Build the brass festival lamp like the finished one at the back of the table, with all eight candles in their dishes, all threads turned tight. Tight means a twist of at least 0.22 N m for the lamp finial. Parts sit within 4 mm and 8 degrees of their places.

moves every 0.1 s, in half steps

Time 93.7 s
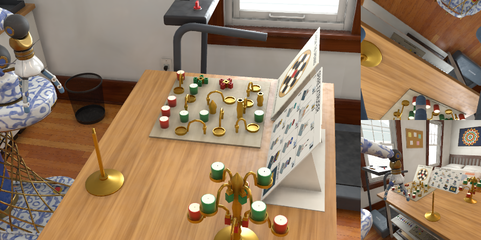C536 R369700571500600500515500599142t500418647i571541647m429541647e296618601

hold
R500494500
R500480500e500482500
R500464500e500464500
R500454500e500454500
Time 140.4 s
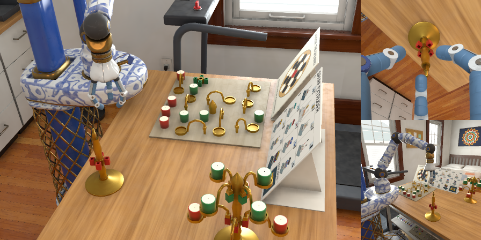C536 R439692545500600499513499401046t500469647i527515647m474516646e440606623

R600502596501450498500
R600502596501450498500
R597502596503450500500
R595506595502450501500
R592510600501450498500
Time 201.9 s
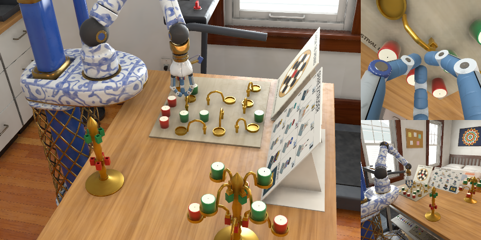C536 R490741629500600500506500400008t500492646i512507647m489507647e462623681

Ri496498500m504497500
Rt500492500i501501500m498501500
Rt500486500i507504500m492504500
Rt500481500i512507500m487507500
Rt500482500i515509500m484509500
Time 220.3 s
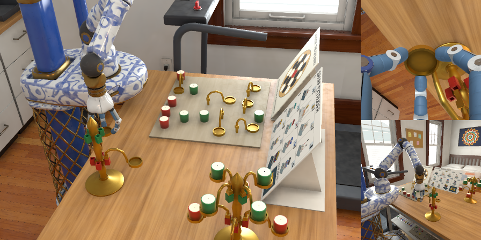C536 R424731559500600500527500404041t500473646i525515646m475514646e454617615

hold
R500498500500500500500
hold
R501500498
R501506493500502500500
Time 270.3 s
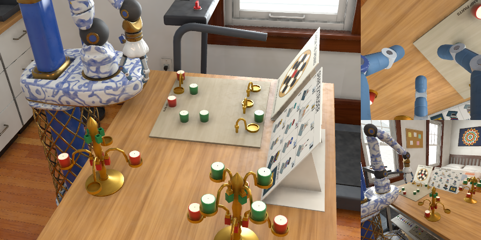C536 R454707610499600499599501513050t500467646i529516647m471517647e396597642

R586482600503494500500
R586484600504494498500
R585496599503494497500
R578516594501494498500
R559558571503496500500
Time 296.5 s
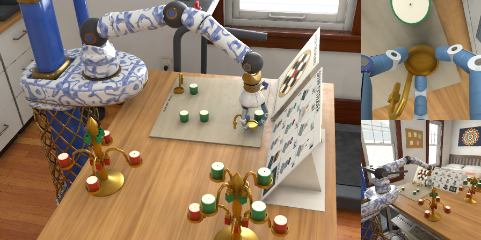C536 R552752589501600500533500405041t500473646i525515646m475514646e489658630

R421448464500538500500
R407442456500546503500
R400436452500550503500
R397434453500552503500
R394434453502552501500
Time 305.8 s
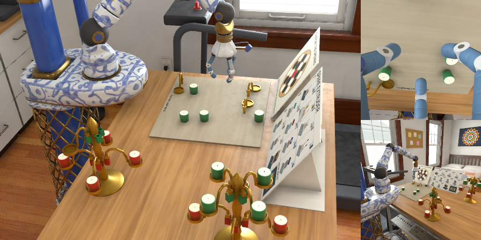C536 R534725631499600500442499419060t500462647i533519646m467519646e471627670

R594540581500468497500e541562520
R594540581501468498500e541568515
R592540580501468498500e542572508
R588538576503468497500e541574500
R575532566503474497500
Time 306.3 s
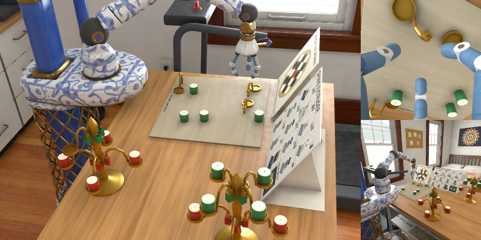C536 R557735653499600500468500405060t500462647i533519646m467519646e482646673

R563526553501478498500
R548520539500484497500
R534514525500490497500
R517506511501494498500
hold
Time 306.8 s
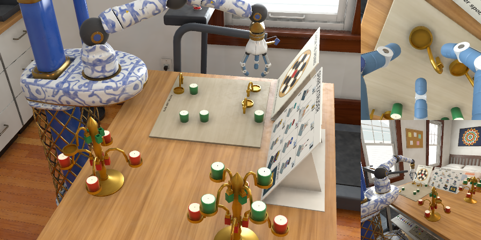C536 R566739661499600500479500402060t500462647i533519646m467519646e488659671

R501498498
hold
R501502498t500503500i498499500m502499500
R501516498i497498499m503498499
R500534500t500508498i490494497m510494497
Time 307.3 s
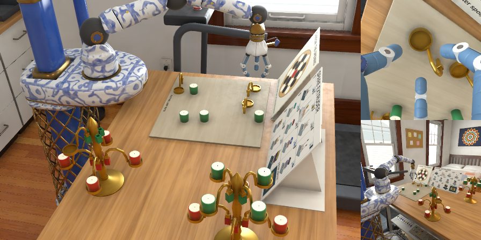C536 R566741661500600500479500402055t500465647i530518646m470518646e488659670

R500550500501500498500t500502500i498499500m502499500
R500558500t500499500i501501501m499501501
R500558500t500497501i504502502m496502502
R500554500
R500542500
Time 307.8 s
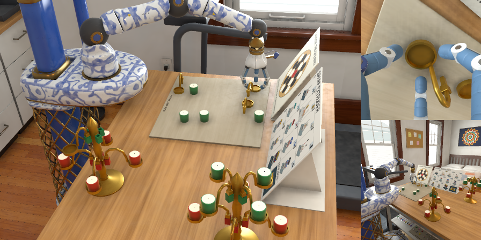C536 R566755661500600501479501402053t500465646i530517647m470517647e490667670

R500528500501500498500
R500514500
R500504500
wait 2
Rt500505500i495497500m504498500
R500500500
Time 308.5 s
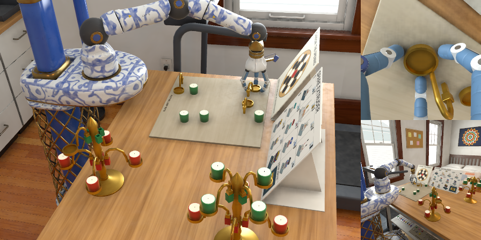C536 R566759661500600501479501402050t500468647i528516647m471517647e490669670

Rt500505500m505498500
Rt500505500i495497500m504497500
R500502500t500499500i499500500m504497500
Rt500501499i498499499m501499499
Rt500507498i491494497m508495497
Rt500514495i484490493m515491494
Rt500517494i480488491m519489492
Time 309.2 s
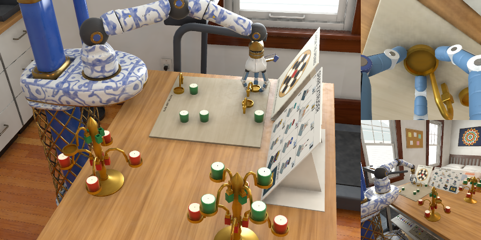C536 R567759661501600501479501402043t500471646i525515647m475514646e490669670

hold
hold
R500494500
R500486500
R495474496500502500500
R489466488500504500500
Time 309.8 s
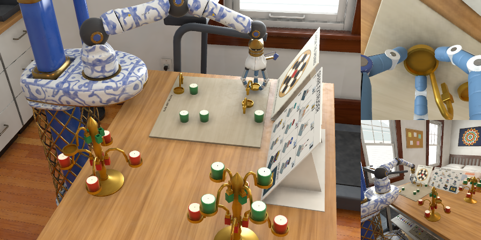C536 R566756661501600501478501402041t500472646i525515646m476514646e490667670

R474462469500510500500
R457462448499518502500
R438456430499526502500e475428508
R429450417499530502500e472424503
R421446410499532502500e469424493
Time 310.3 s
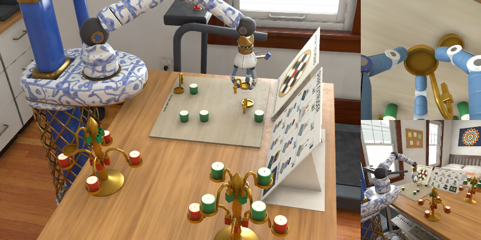C536 R552744644501600501458501409041t500472646i524515646m476514646e484649671

R419446406500532503500e470430483
R420446405500534503500
R420446405499534502500
R419446406499534502500i482487491
R419446406499534502500
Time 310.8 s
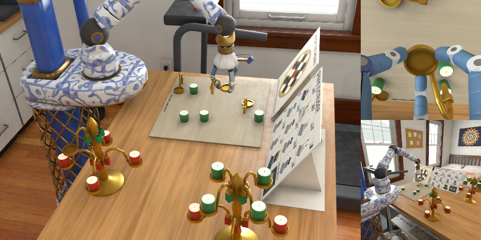C536 R531730619502600501433502426041t500472646i525515646m476514646e476631665

R420446405499534504500
R420446405499534504500e480468471
R419450403499534502500
R417454402499534502500
R417458402499534502500
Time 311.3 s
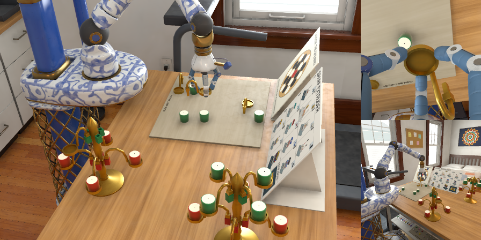C536 R510717594501600501414501450041t500472646i525514646m476515646e469622656

R417462402500534503500
R417466402500534503500
R415472401499532502500e499500450
R415476401499532502500
R414480400499534502500
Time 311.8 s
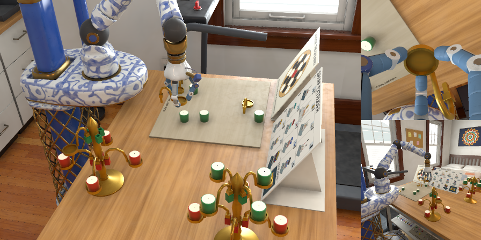C536 R487710567501600501402501478041t500472646i525514646m476515646e467619642

R414484400499534502500
R414488400499532502500
R414488400499532502500
R414490400499532502500i481489491m517488491
R414490400499532502500
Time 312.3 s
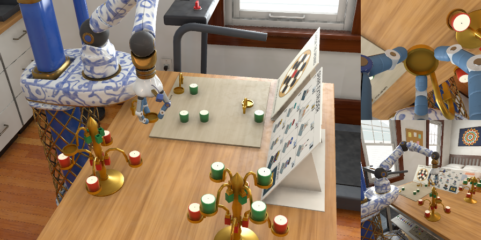C536 R467707543500600501400500505041t500472646i525514646m476515646e465624621

R415490401497534500500e482536411
R416488404498532499500e475538410
R419490409500530500500
R429492419499526502500
R443494434497522500500
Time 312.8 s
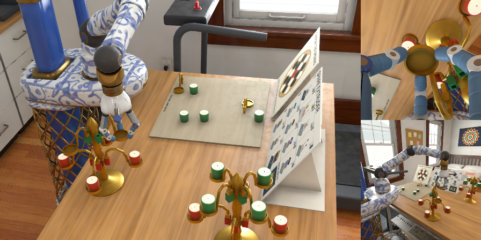C536 R446705518500600501406500533041t500472646i525515646m476514646e457634597

R459492452497516500500
R471494466497512500500
R485498483
R497498495500502500500
hold
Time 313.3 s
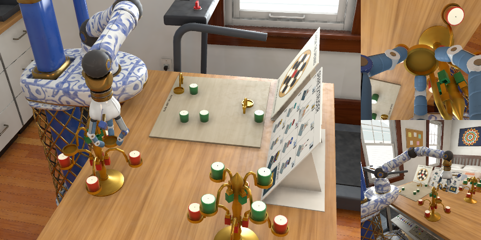C536 R439704510500600500409500542041t500472646i525515646m476514646e452637590

hold
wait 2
Ri482487491m518490492
R502500501
hold
hold
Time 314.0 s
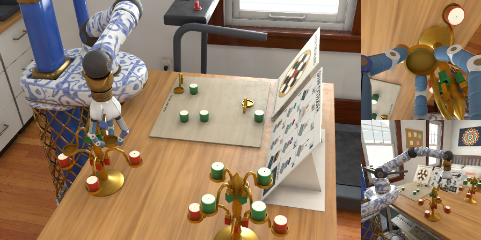C536 R439704510500600500409500542041t500472646i525514646m476514646e452637590

hold
R493504505500504500500
R488510508500506500500
R488512508502506501500
R493510505
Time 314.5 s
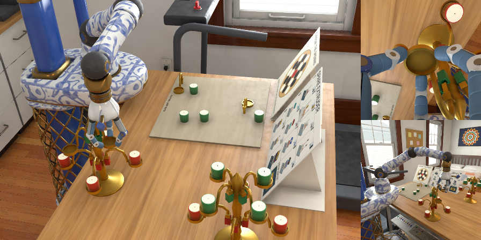C536 R438706511500600500411500545041t500472646i525514646m476515646e453637591

R497508503
R499508502
R500508500
R500506500
R500504500
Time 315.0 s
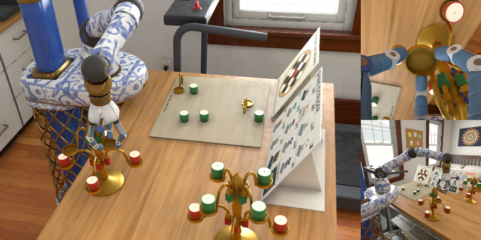C536 R437708512499600501411499545041t500472646i525514646m476514646e453638591

Rm517488492
hold
hold
R500506500
R500514500498502499500
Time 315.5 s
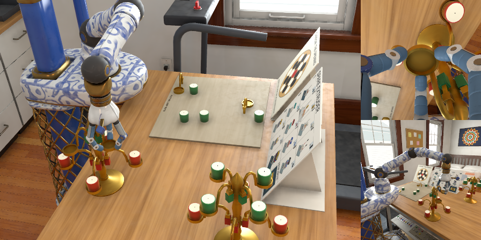C536 R437709512499600501411499545041t500472646i525514646m476514646e453638590

R500518500
R500518500t500512496i486491494m513491495
Rt500504499i495497499m504497499
R500502500t500499500i501500500m499500500
Rt500499500i501500500m499500500
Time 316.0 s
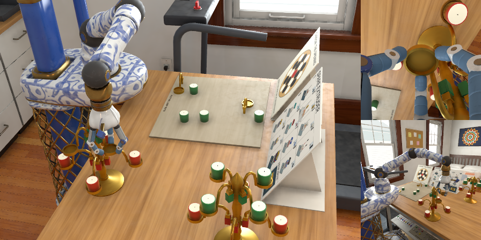C536 R437713512500600500411500546042t500471647i525514647m475515647e454639590

Rt500498500i501501500m499501500
Rt500498500i502501500m498501500
Rt500495500i505503500m495503500
R500500500t500495500
hold
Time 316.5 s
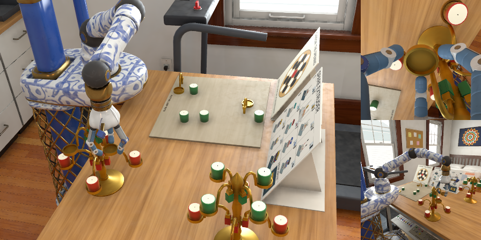C536 R437713512500600500411500546054t500465647i530517647m470518647e454639590

hold
hold
hold
R506480505500498500500
R514464514500494500500
R535470536500482500500
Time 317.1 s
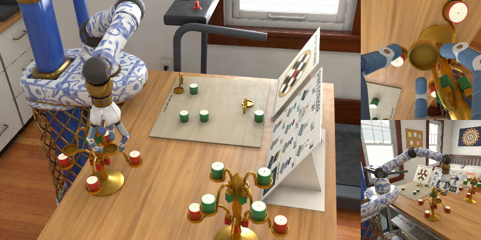C536 R439709513500600500410500544057t500464647i532518647m469518647e454637592

R556488558502472501500t500499500m499500500e536472557
R575496576502464501500e543468574
R585496586500458500500e540464584
R589496590500456500500
R591496591502456501500i501501500
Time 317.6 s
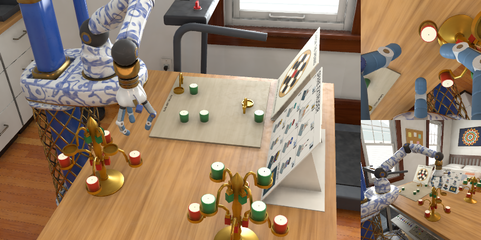C536 R455707530500600499401500516058t500463647i532518647m468518647e464627612

R592498593503456500500
R591498591503454500500
R591500591503454500500
R591504591500456500500t500499500
R591508591500456500500
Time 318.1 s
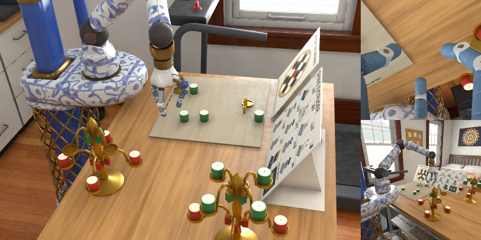C536 R480707555500600500403500475059t500463647i533519647m468518647e466620633

R591512591501454498500e508496558
R590518588503454500500
R589524587502456501500
R588530589500456500500
R588534589501454498500
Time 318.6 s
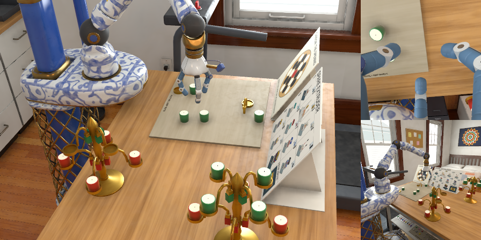C536 R503712579499600500422499438059t500462647i533519647m468518647e468620647

R587538586501454498500
R586542585501456498500
R585544586501456498500
R585546586501456498500
R586546585501456498500
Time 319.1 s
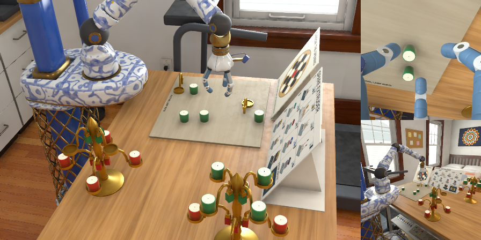C536 R528724605499600500457499409059t500462647i533519647m468518647e474627655

R584546583501456498500e533548526
R581546581501456498500
R578544578501458498500
R567538567501464498500
R556530555500472497500
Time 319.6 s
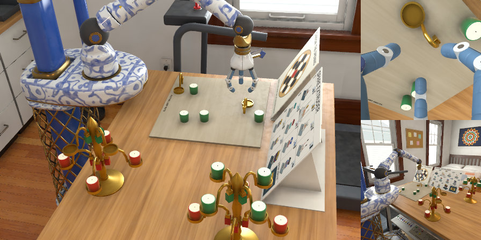C536 R548735624499600500492500400059t500462647i533519647m468518647e483641660

R541522541500480497500
R528514525501486498500
R514506511501492498500
R505502504
R500500500
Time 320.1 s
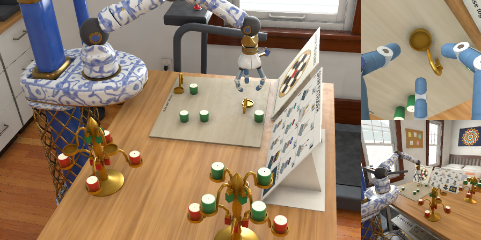C536 R556739633500600500506500400059t500462647i533519647m468518647e486647661

hold
hold
hold
R498498499
hold
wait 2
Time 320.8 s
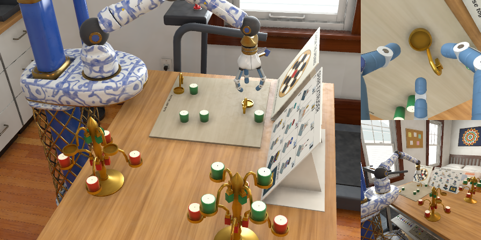C536 R556739632500600500506500400059t500462647i533519647m468518647e485646660

R498516499t500502499i498499499m502499499
R498536499t500507499i492495498m508495498
R498552499t500502500i498499500m502499500
R499558502t500506499i492495498m508496498
R499558502t500499501i502501501m497502501
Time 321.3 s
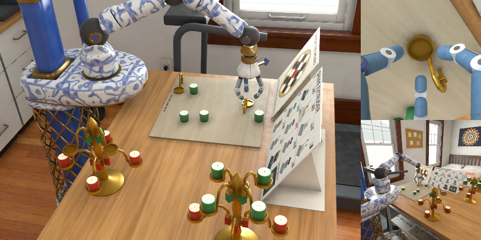C536 R555751632500600500506500400046t500468646i526515645m474515645e488651660

R497554500501500498500
R498542499
R497528500
R500514500
hold
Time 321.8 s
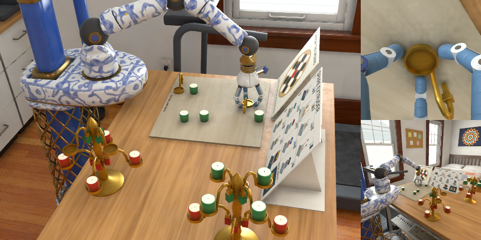C536 R555759632501600501506501400053t500466647i529517647m470517646e489656659

R500502500
Ri501501500
Rt500504499i498499500m502499500
R500500500t500506500i496498500m504498500
hold
Rt500505500i496498500m504498500
Rt500499500i500499500m504498500
hold
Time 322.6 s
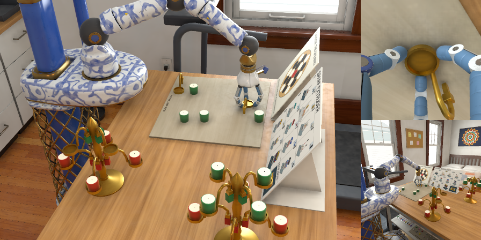C536 R555759632501600501506501400045t500471647i527516647m474515646e489656659

R500502500t500504499i497498499
Rt500511497i489493496m509495497
R500502500t500516495i482489493m516490493
Rt500516494i480488491m519489491
hold
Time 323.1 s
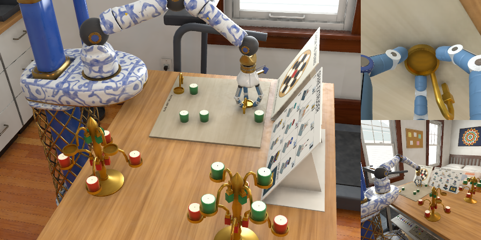C536 R555759632501600501506501400041t500472647i526515646m476514646e489656659

hold
R500496500
R498488499
R497474497
R492466494500502500500
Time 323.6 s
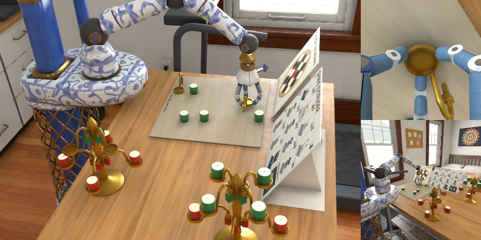C536 R555755632501600501506501400041t500473647i525515646m476514646e489654659

R475460480500504500500e486464504
R454456465499506502500e480450502
R435448453499508502500e473436496
R423442443499510502500e465428490
R416438435502510501500e460426486
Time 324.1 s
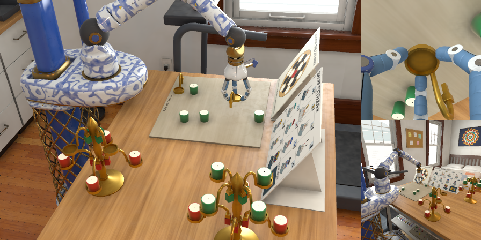C536 R540743621501600501499501400041t500473647i525515646m476514646e482639659

R412434434500512503500m518491492e458430482
R410434433499512502500e454432481
R410434433499512502500
R410434430499512502500
R410438430500512503500
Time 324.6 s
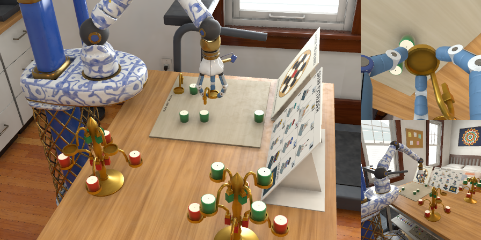C536 R516726603501600501488501401041t500473646i525515646m476514646e469621653

R407442430500512503500
R406446429497512503500
R405452426497512503500
R404458425500512503500
R401464422500512503500
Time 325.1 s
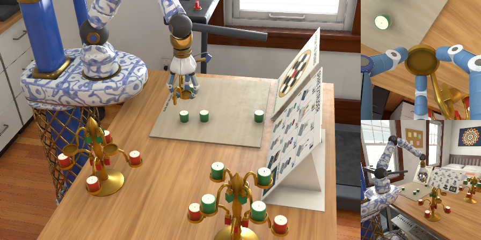C536 R494714586501600501479501402041t500473646i525515646m476514646e456611645

R399468424499512502500e471484469
R401472425499512502500
R399478424499510502500
R399482421499510502500
R398484423499512502500
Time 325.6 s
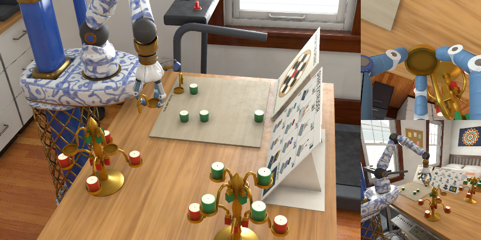C536 R465707563501600500468500405041t500473646i525515646m476514646e449607635

R403486426499512502500
R409488431499510502500
R421490439499510502500m518492492
R435490450499508502500
R452492464499506502500
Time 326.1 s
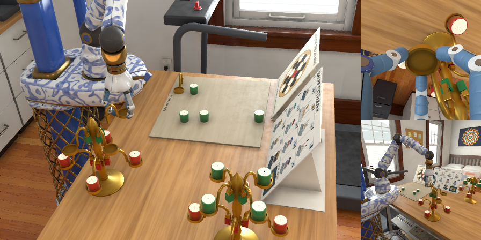C536 R444704547500600500459500409041t500473646i526516646m476515646e446609622

R466494475
R483496486
hold
hold
hold
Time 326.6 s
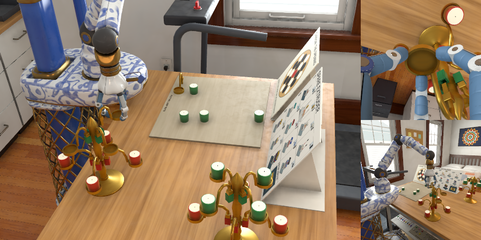C536 R440704544500600500459500409041t500473646i526516646m476515646e446610619

hold
R495506496499504502500
R489514494497506500500
R492514494
R495510496500502500500
R498506499
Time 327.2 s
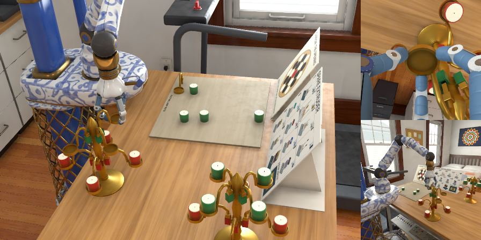C536 R439706543500600499456499410041t500473646i526515646m476515646e446611618

R500506500
R499506502
R499506502
R500504500
hold
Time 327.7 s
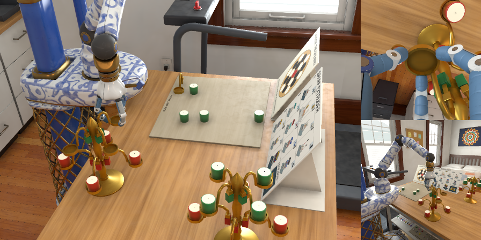C536 R439708543500600499456499410041t500473646i526515646m476515646e447612617

hold
hold
hold
R500508500e508506499
R500516500
R500518500498500499500
